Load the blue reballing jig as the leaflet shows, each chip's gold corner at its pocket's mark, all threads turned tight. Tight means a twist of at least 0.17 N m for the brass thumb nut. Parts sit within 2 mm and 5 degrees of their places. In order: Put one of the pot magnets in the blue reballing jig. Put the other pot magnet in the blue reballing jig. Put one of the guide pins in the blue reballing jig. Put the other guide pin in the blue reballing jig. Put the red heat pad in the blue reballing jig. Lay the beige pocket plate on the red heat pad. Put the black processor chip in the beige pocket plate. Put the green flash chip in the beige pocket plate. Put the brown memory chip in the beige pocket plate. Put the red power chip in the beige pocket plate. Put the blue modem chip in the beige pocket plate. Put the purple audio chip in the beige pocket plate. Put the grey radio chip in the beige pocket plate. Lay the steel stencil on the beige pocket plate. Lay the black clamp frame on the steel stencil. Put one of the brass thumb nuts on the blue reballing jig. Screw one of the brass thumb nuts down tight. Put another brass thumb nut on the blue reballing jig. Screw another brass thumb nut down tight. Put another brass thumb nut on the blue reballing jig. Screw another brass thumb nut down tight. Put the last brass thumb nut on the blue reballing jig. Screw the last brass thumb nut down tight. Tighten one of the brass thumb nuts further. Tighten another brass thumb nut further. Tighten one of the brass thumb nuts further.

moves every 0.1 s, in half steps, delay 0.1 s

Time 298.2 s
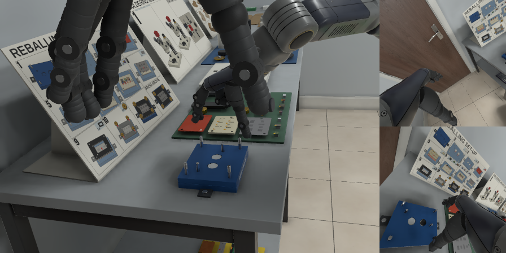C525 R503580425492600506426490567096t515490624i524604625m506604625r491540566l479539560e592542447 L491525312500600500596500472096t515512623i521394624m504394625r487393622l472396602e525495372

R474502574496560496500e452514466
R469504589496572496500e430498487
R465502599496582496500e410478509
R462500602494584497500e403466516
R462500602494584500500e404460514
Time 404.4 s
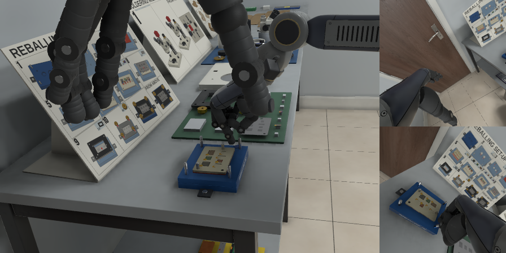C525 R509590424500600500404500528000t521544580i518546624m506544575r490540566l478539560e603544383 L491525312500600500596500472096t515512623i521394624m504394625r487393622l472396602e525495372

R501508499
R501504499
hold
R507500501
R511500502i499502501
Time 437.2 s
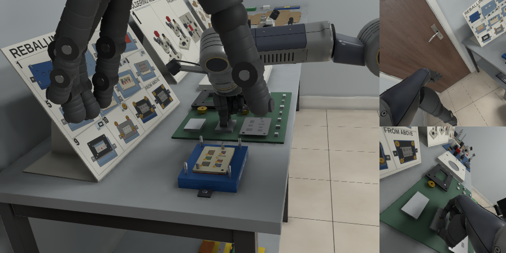C525 R509597458500600499528501596000t518536606i519555608m507545564r490541557l478541552e579549419 L491525312500600500596500472096t515512623i521394624m504394625r487393622l472396602e525495372

Rt500501500i500499500
Rt500499500i500501500
Rt500497500i500503500
Rt500496501
Rt500499500i499504500m500499504r500500502l500499502
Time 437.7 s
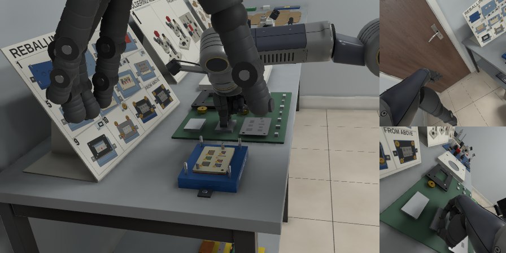C525 R509597458500600499528501596002t518534606i519557608m507545564r490541557l478541552e579549419 L491525312500600500596500472096t515512623i521394624m504394625r487393622l472396602e525495372

Rm500500506r500500504
Rm500500506r500499503l501497504
Rm500500506r500498504
Rm500500502r500498503l501498503
Rm499500502r500499503l500500502
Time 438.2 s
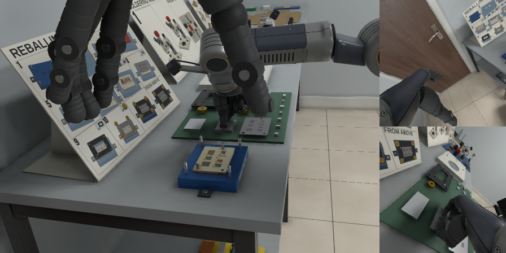C525 R509597458500600499528501596003t518534606i518560608m507544572r491540562l479538556e579549419 L491525312500600500596500472096t515512623i521394624m504394625r487393622l472396602e525495372

Rm499500502
Rm500500502r500500502l500500501
R501496499l500500501
R501490499m500500501r500501501
R501482499r499501501l500501501
R503476500
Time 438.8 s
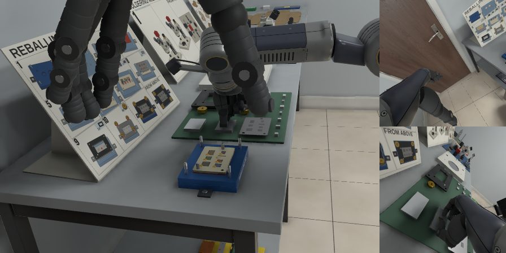C525 R509596458500600499528501596003t518534606i518560608m506544574r491540565l479538559e579549419 L491525312500600500596500472096t515512623i521394624m504394625r487393622l472396602e525495372

R503478500
hold
R500496500
hold
hold
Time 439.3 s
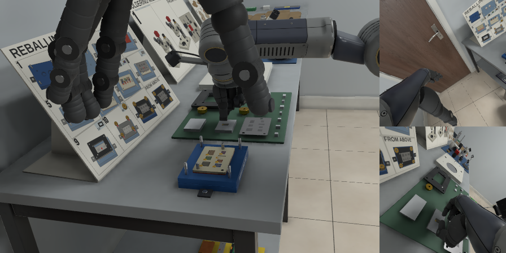C525 R509593458500600499528501596003t518534606i518560608m506544574r490540566l478539559e579549419 L491525312500600500596500472096t515512623i521394624m504394625r487393622l472396602e525495372

R501482499t500497500i500502499
R501466499500496500500
R500458500501474499500t500498500
R500460500501448499500
R500474500501424501500
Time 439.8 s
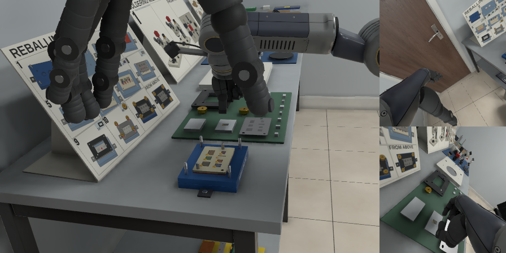C525 R508586458500600500514500599007t518531606i518562607m506544575r490540566l478539559e583549419 L491525312500600500596500472096t515512623i521394624m504394625r487393622l472396602e525495372

R500490500501410501500
R500498500501402501500
R499500501501402501500
R499500501503408503500
R499500501502412504500
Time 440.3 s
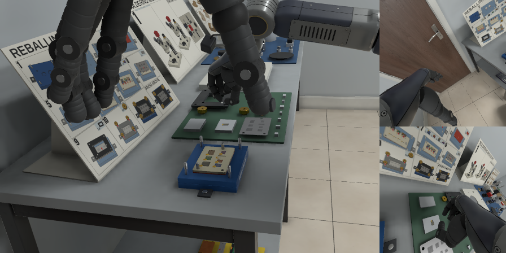C525 R508584458500600501435500576007t518531606i518562607m506544575r490540566l478539559e598550411 L492525312500600500596500472096t515512623i521394624m504394625r487393622l472396602e525495372

R500512503500422503500
R500530503500434503500
R500540500500458503500
R501540499500482503500
R501528499
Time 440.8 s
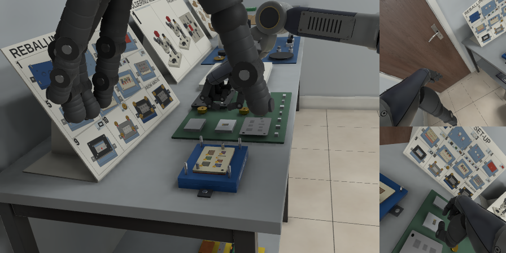C525 R507589459498600501404498530007t518531606i518562607m506544575r490540566l478539559e598550410 L491525312500600500596500472096t515512623i521394624m504394625r487393622l472396602e525495372

hold
hold
hold
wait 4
R501510496500494500500
R501522496500490500500
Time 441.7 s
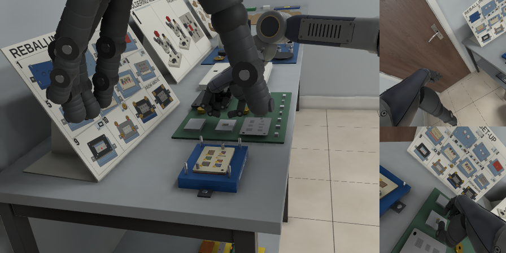C525 R507593459497600501404497527007t518531606i518562607m506544575r490540566l478539559e598550410 L491525312500600500596500472096t515512623i521394624m504394625r487393622l472396602e525495372

R501522499500492500500
R503516500500496500500
hold
hold
R501500499
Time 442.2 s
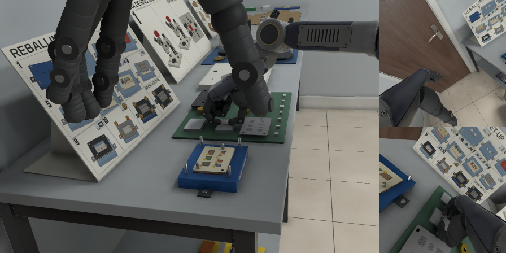C525 R507598458497600501403497522007t518531606i518562607m506544575r490540566l478539559e598550410 L491525312500600500596500472096t515512623i521394624m504394625r487393622l472396602e525495372

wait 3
Rt500505501i500496501
hold
Rt500504500i500495500
Rt500498499i500499499
Rt500501498i500497498m500500498r500500499l500500499
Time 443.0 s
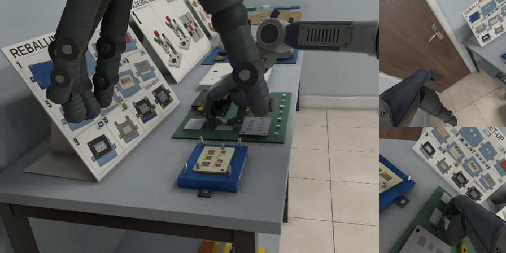C525 R507598458497600501403497522003t517534607i518560608m506544575r490540566l478539559e598550410 L491525312500600500596500472096t515512623i521394624m504394625r487393622l472396602e525495372

Rt501502498i501496498m500500497r500500497l501500497
Rm500500497
Rt500504499m500500497r500500497
Rm500500497r500500497l501501498
Rm500500497l501501498
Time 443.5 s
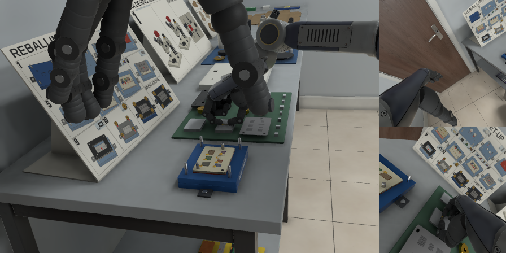C525 R507598458497600501403497522003t518533606i519559608m506544571r490540563l479539556e598550410 L491525312500600500596500472096t515512623i521394624m504394625r487393622l472396602e525495372

Rm500500497r500500497l500500498
R501496499m500500497r500501497l500500498
R501488499
R501474499i500496498m500500497l500501499
R501458499
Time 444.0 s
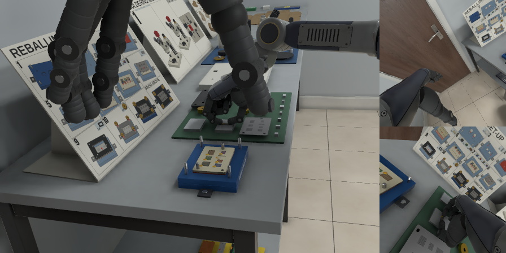C525 R507597458497600501403497522003t517533606i519559608m506544567r490541559l479540553e598550410 L491525312500600500596500472096t515512623i521394624m504394625r487393622l472396602e525495372

R498446479t501504498r500501499l500501499
R494442445500502500500
R491456413
R491480387500504500500
R489494374500506500500
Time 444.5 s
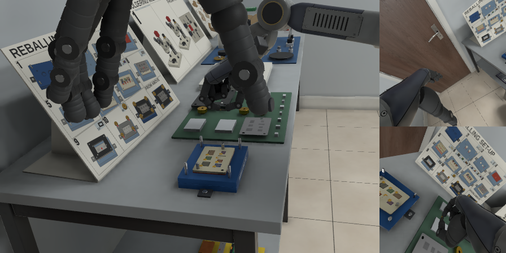C525 R506584444497600501403497524003t518533607i518559608m506544564r490542558l478541552e603550408 L491525312500600500596500472096t515512623i521394624m504394625r487393622l472396602e525495372

R486498372500506500500
R488510387
R491530413
R497542445499502501500
R499540475499502501500
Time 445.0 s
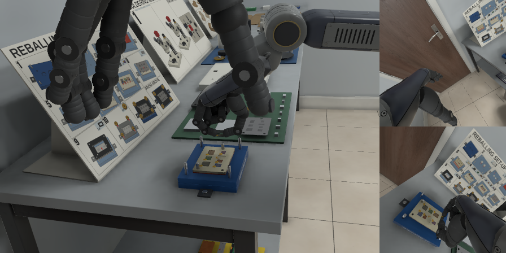C525 R502588415498600501404497527003t518533607i518559608m506544564r490542558l478541552e607549409 L491525312500600500596500472096t515512623i521394624m504394625r487393622l472396602e525495372

R501528493
R501512501
hold
hold
hold
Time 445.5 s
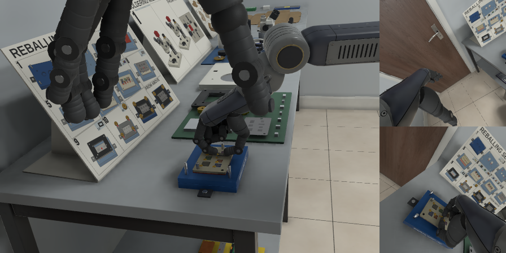C525 R502593414497600501404497528003t518533607i518559608m506544564r490542558l478541552e607549409 L491525312500600500596500472096t515512623i521394624m504394625r487393622l472396602e525495372

R503500497500498500500
R503502497500496500500
R503502497500496500500
R501502499
R501502499
R501502499
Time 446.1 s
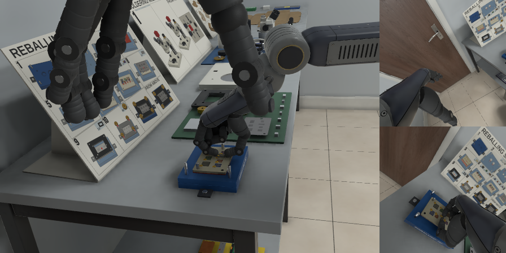C525 R502594414497600501403497525003t518533607i518559608m506544564r490542558l478541552e607549409 L491525312500600500596500472096t515512623i521394624m504394625r487393622l472396602e525495372

hold
hold
hold
Rt500502499i501498499
Rt499500500i500499500
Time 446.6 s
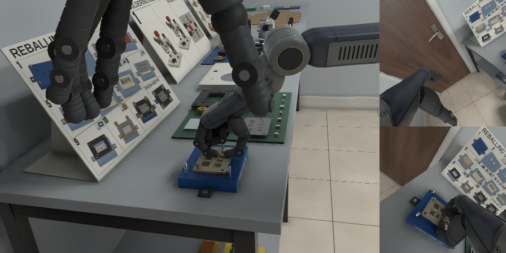C525 R502594414497600501403497525003t518533607i518559608m506544564r490542558l478541552e607549409 L491525312500600500596500472096t515512623i521394624m504394625r487393622l472396602e525495372

Rt500498500i500502500
Rt500497500i499503500
hold
Ri500503500m500499504r500500502l500499503
Rm500499505l500499504
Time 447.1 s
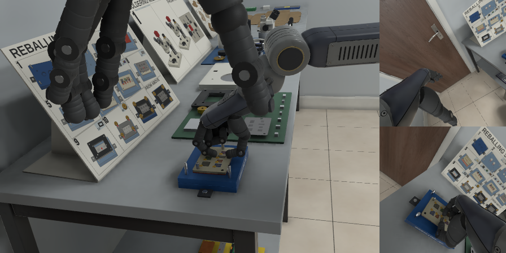C525 R502594414497600501403497525007t518531606i518562608m506544565r490542558l478541553e607549409 L491525312500600500596500472096t515512623i521394624m504394625r487393622l472396602e525495372

R500498500i500501500
R500494500r500500502
R503492500m500500502r500499503l501500501
R503492500m500500503r500498503l501500502
Rm500501504r500498503
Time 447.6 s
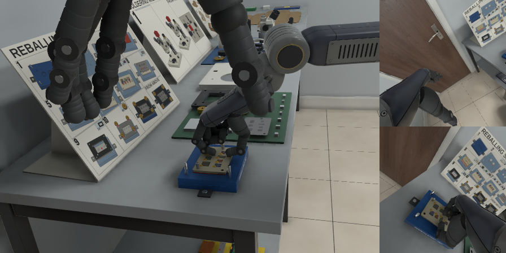C525 R502593414497600501403497525008t518530606i518563608m506543571r490541562l479540557e607549409 L491525312500600500596500472096t515512623i521394624m504394625r487393622l472396602e525495372

Rr500500502l500500502
Rr500500502
Rm500500501
R501492499t499492500i499508500m500500501r500500502l500499501
R501478499t498486502i498516502
R506464508t496483507i497518506
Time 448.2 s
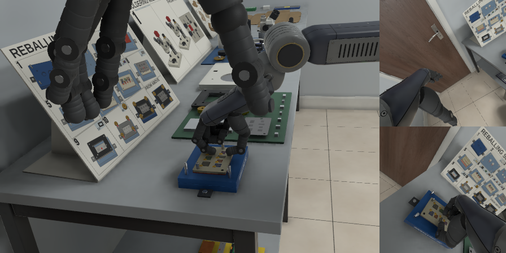C525 R502592414497600501403497526014t517527607i517567608m506544574r490540566l478539559e607549409 L491525312500600500596500472096t515512623i521394624m504394625r487393622l472396602e525495372

R515456522t497487506l501500500
R527464539t498493504
R536480555501502501500
R539494564
R540498565500502503500t501500500
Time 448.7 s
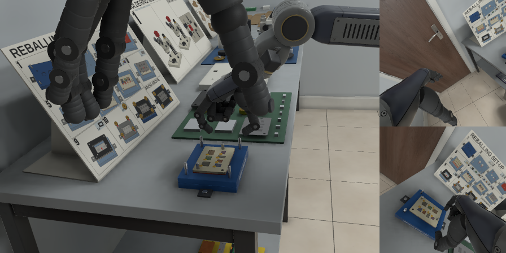C525 R508584423497600501404496526037t514511613i515583614m506544574r490540566l479539559e612548405 L491525312500600500596500472096t515512623i521394624m504394625r487393622l472396602e525495372

R542500567
R542500567500500503500
R540500565
R542500564501502501500
R539508558
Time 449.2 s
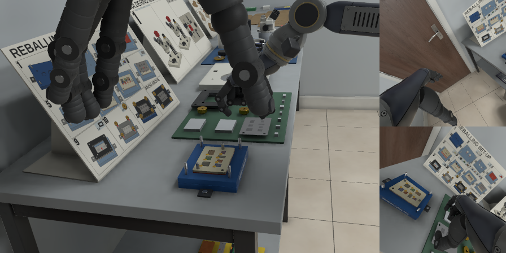C525 R519584442494600501404494527037t515511613i515583614m506544574r490540566l479539559e615546400 L491525312500600500596500472096t515512623i521394624m504394625r487393622l472396602e525495372

R531524548501502501500
R522534535
R510534515
R503526503
hold
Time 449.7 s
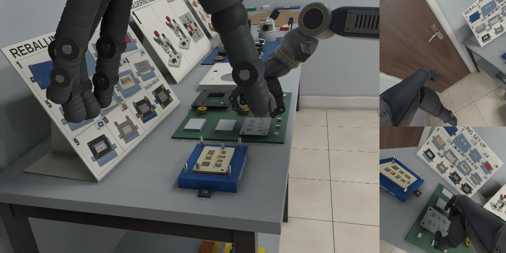C525 R525591451494600502404493528037t515511613i515583614m506544574r490540566l479539559e615546398 L491525312500600500596500472096t515512623i521394624m504394625r487393622l472396602e525495372

hold
hold
R501502499
R500506497
R501512496
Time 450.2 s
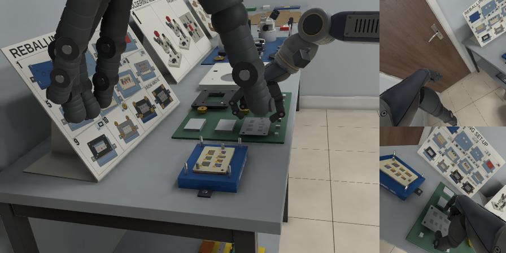C525 R525593451494600502404493528037t515511613i515583614m506544574r490540566l479539559e615546398 L491525312500600500596500472096t515512623i521394624m504394625r487393622l472396602e525495372

R501514499
R503512500
R500508500
hold
R497500500
